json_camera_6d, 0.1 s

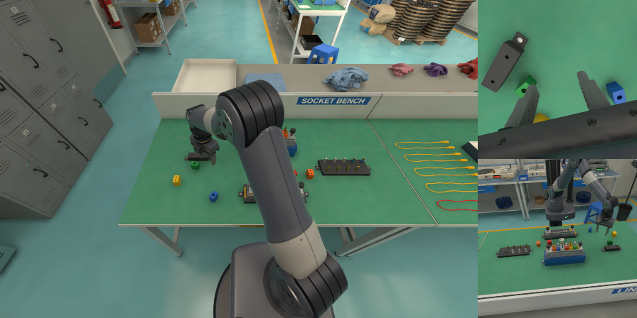R -134 -2 780, 1 63 78, 81 45 -37, 56. Base. Head 0 52. Camera 713, 0 -62 -78
{"arm": {"position": [-0.134, -0.002, 0.780], "rotation": [0.585, -0.633, 0.507, 0.811, 0.452, -0.371], "gripper": 0.056}, "base": [0.000, 0.000, 0.000], "head": [0.001, 0.900]}

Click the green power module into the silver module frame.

{"arm": {"position": [-0.177, -0.006, 0.797], "rotation": [0.330, -0.735, 0.593, 0.944, 0.257, -0.208], "gripper": 0.056}, "base": [0.000, 0.000, 0.000], "head": [0.001, 0.900]}
